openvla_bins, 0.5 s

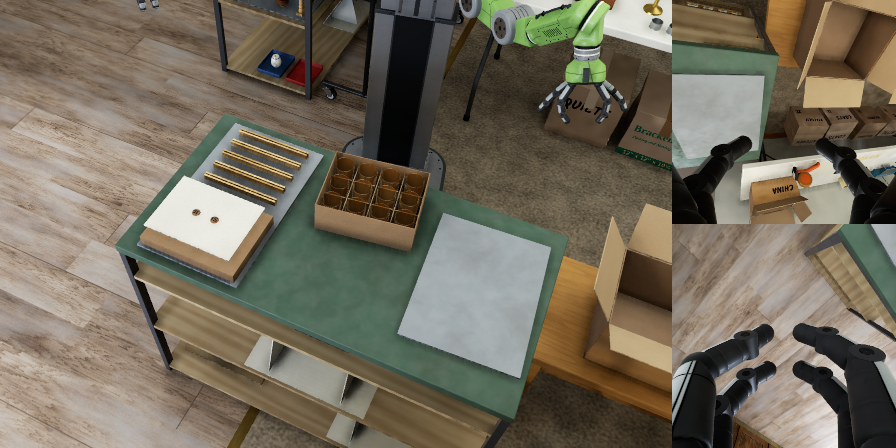R -554 -649 1890, -3 61 79, 39 74 -55, 15, tips 19 -15 146, 18 15 147, -18 15 146, -18 -15 147. L 631 -277 1648, 13 86 49, 95 4 -32, 126, tips 18 98 131, 18 -104 128, -18 -37 147, -18 37 147. Base. Camera 1482, 3 -61 -79

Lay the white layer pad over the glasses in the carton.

126 130 128 128 128 128 29 128 128 128 128 128 128 128 128 128 128 128 128 126 129 127 128 128 128 255 128 128 128 128 128 128 128 128 128 128 128 128 167 57 127
